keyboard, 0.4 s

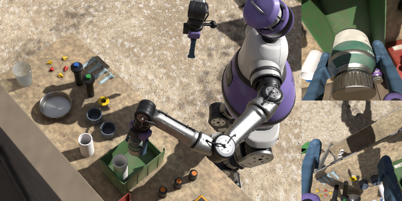R 227 1425 1248, 0 100 0, -4 0 -100, 100. L -3 1557 828, -15 98 -14, 67 0 -74, 70. Camera 1741, 3 83 56, 100 -4 0

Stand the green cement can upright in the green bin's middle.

L> a1 f19 s2 x10
